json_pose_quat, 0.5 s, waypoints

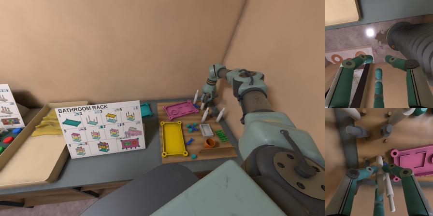R 510 -624 108, 0 0 -100, 76 65 0, 16, tips 0 -13 146, 15 9 146, -15 9 146. L 299 324 361, 0 0 -100, 0 -100 0, 34, tips 0 25 146, 21 -12 147, -21 -12 147. Base. Head -28 45. Camera 98 -39 674, 62 -33 -71, -47 -88 0
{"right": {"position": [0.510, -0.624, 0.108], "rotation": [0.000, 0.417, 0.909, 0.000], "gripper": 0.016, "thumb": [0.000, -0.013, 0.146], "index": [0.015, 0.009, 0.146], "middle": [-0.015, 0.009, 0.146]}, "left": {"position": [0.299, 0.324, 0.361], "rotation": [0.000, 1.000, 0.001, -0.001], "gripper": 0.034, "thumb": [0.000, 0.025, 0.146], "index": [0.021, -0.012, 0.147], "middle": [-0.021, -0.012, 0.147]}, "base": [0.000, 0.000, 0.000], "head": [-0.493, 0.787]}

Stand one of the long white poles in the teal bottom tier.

{"right": {"position": [0.517, -0.604, 0.161], "gripper": 0.001, "thumb": [0.000, -0.002, 0.141], "index": [0.001, 0.001, 0.138], "middle": [0.000, 0.000, 0.137]}, "left": {"thumb": [0.000, 0.025, 0.147], "index": [0.022, -0.012, 0.147], "middle": [-0.022, -0.012, 0.147]}}
